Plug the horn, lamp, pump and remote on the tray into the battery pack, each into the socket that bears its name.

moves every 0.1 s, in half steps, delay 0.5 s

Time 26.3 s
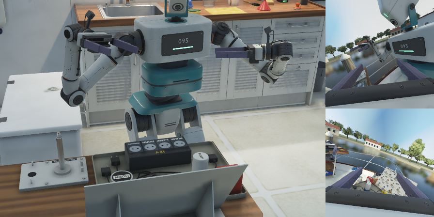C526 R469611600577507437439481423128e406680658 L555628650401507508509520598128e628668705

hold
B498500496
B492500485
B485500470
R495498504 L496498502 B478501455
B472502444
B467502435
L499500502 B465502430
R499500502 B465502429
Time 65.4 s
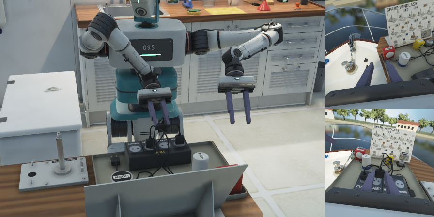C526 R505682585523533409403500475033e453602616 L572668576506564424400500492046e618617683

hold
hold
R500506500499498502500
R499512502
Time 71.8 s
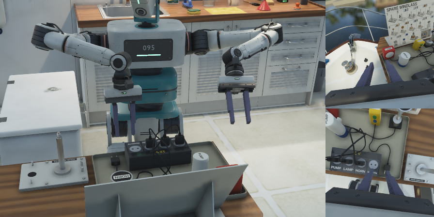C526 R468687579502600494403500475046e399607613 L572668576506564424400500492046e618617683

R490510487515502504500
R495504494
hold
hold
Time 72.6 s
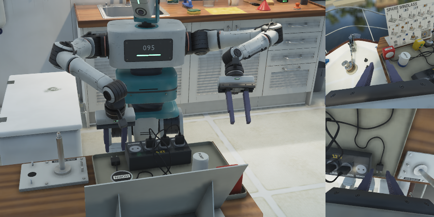C526 R461694572493596527403500476046e413618606 L572668576506564424400500492046e618617683

R502534501519500505500
R500542503524500506500
R499544507522500504500
R498538509513498503500
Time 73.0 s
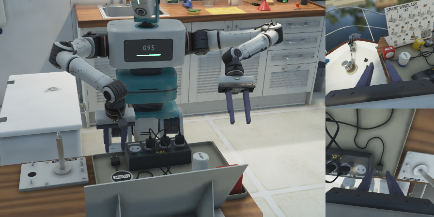C526 R461696572492595530403499476046e414619606 L572667576506564424400500492046e618617683

R497532510
R497528510502500501500
R495522509
R498516506
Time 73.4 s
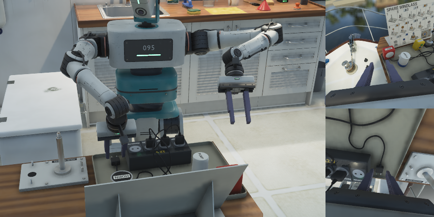C526 R461704573489589544403500476043e426629604 L572668575506564424400500492046e618617683

hold
hold
R500500500498500499460
R500500500498500499460
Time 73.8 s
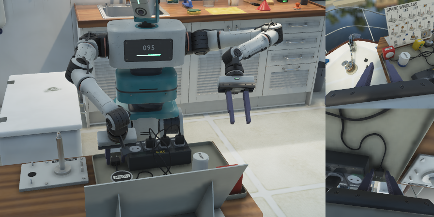C526 R460709575488588546403500475043e427633604 L572668576506564424400500492046e618617683

R500500500500500500460
hold
R500500500500500500467
hold
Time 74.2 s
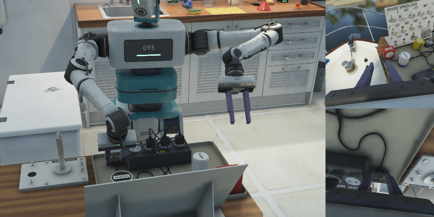C526 R460710575488588545403500475043e426633604 L572668576506564424400500492046e618617683

hold
hold
hold
hold
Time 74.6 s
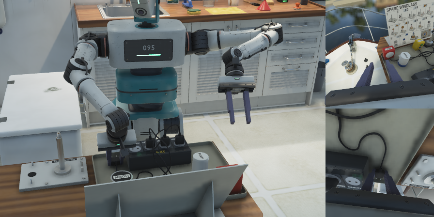C526 R460710575489588545403500475033e425633604 L572668576506564424400500492046e618617683

R501490498496500499500
R502478497488500499500
R504464495481500495500
R504454495475500493500
R506452495469500491500
R510456497467500490500e440440519
R511460499466500492500
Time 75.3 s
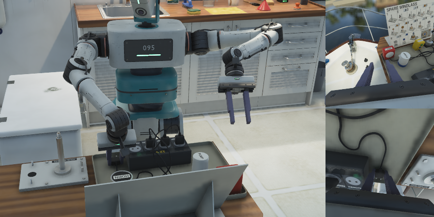C526 R460708574489590541403499475033e422630604 L572668575506564424400500492046e618617683

R513460500466500492500
R514460498466500492500
R512462497467500490500
R513466500467500490500
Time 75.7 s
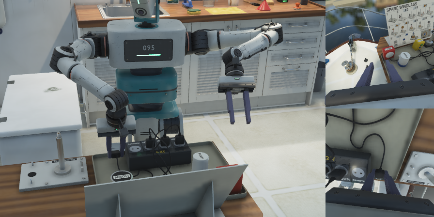C526 R462699573494597523403500475033e409617607 L572668576506564424400500493046e618617683

R516472502466500492500
R519482502463500492500
R522490504465500490500
R522494507466498492500
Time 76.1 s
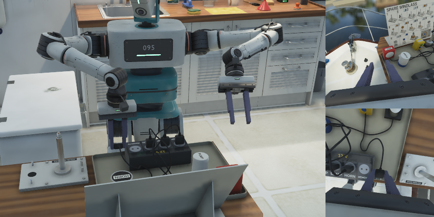C526 R465690573501600494403500475033e399608612 L572668576506564424400500493046e618617683

R522494507466498492500
R522494507465500490500e508488503
R522492507465500490500
R522492507466500492500
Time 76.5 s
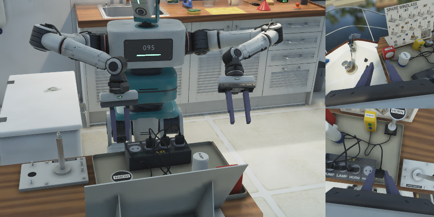C526 R468686573507595470403499476033e393604616 L572668576506564424400500492046e618617683

R522492507466500492500
R521494506465500490500
R519494505465500490500
R513500503465500490500e544528476
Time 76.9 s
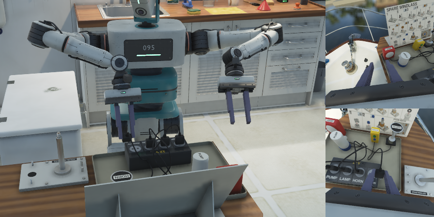C526 R473684575513583446403499475033e394601617 L572668576506564424400500492046e618617683

R508506499468500493500
R506508499476500494500
R503506500485500496500
R501502498491500498500
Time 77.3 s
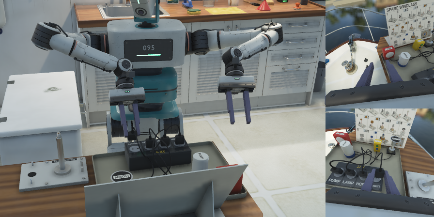C526 R478683577519565427403500475033e400606613 L572668576506564424400500492046e618617683

hold
R500500500
hold
hold
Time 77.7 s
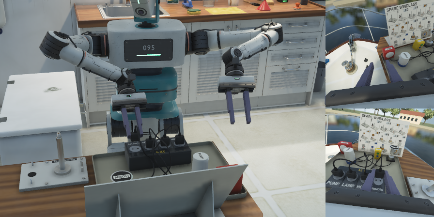C526 R479684577522548415403499475033e407612609 L572668576506564424400500492046e618617683

R500508500501500498500
R500516497
R498520496
R498518499501498498500
R500518500503498500500
R500518500
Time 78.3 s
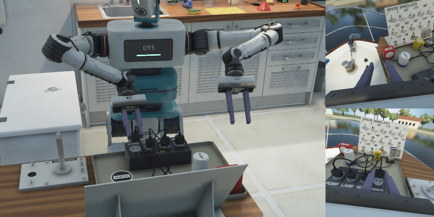C526 R479684577522546414403499475033e407613608 L572668576506564424400500492046e618617683

R501512498502500501500
hold
hold
R500516497504500501500e503500500
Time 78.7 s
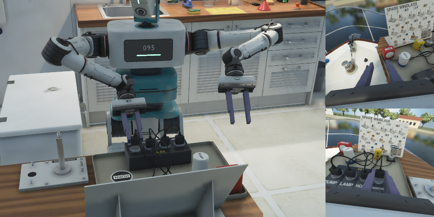C526 R479688577523546414403501474033e407616608 L572667576506564424400500492046e618617683

R500524497e507504498
R500528497504500501500
R500534497506498502500
R498540496508498503500
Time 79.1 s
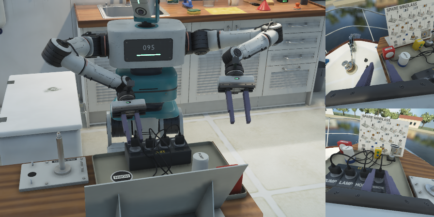C526 R479689577523546414403500475033e407616607 L572667576506564424400500492046e618617683

R498546496509498505500
hold
hold
hold
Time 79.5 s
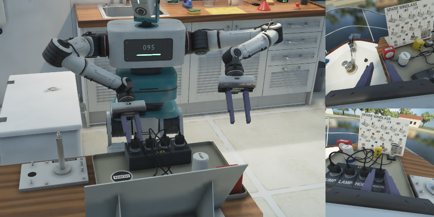C526 R479691576523547415403500475033e408617607 L572667576506564423400500492046e618617683

R500522497506500502500e520484500
R500508500503500500500e526470502
R502500501500500500500e519478502
R502496501e509490502
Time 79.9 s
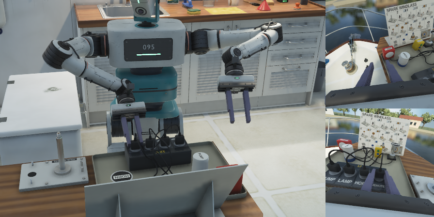C526 R479692576523546414403500474033e408618607 L572667576506564423400500492046e618617683

Re504494501
hold
hold
hold
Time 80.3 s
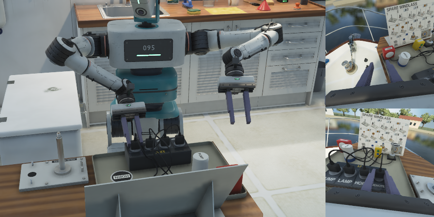C526 R479692577523546414403500475033e412614607 L572668575506564424400500492046e618617683

R502496501500500500513
hold
hold
hold
hold
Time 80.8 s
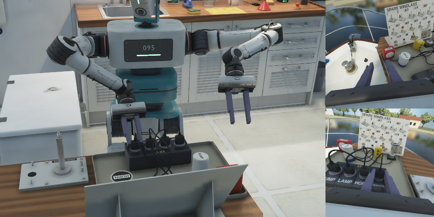C526 R479692577523546414403500475033e412614607 L572668575506564424400500492046e618617683

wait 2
R495498506504500501500
R495492514509500502500
R493480522516500505500
R492468529524500506500
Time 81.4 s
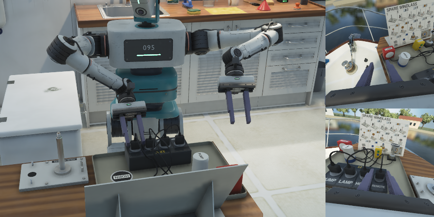C526 R480691577523546414403500475046e412613607 L572667576506564424400500492046e618617683

R492452529524500506500e463434535
R494438524521500506500e461428543
R497428518519500505500e461434548
R496428512515500504500e462446546
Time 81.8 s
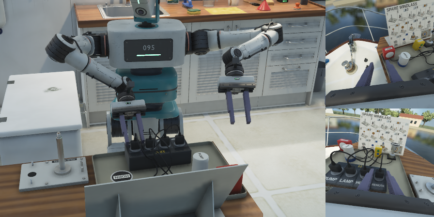C526 R479690579522550416403500475046e409609609 L572668576506564424400500492046e618617683

R498444506510500503500e473462535
R499466504506500502500
R500484503504500501500
hold
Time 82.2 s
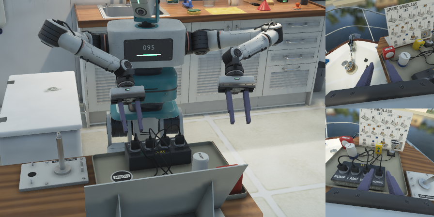C526 R477676585520565427403500475046e401595618 L572668576506564424400500492046e618617683

hold
hold
hold
hold
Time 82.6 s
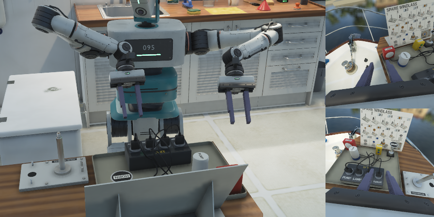C526 R477667586519569430403500474046e396589623 L572668576506564424400500492046e618617683

hold
hold
hold
hold
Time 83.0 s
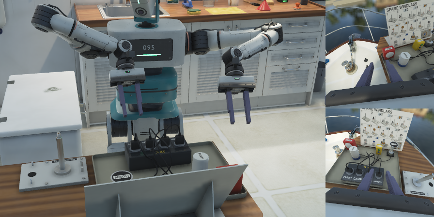C526 R477667586519570431403501474046e396589623 L572668576506564424400500492046e618617683

hold
hold
hold
hold
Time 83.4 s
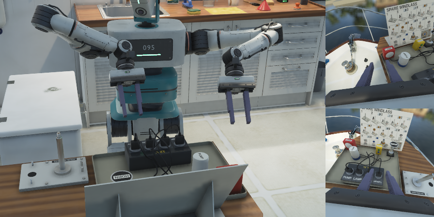C526 R477667586519570431403501474046e396589623 L572668576506564424400500492046e618617683

hold
hold
hold
hold
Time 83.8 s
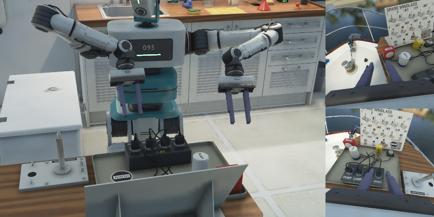C526 R477667586519570431403501474046e396589623 L572668576506564424400500492046e618617683

done
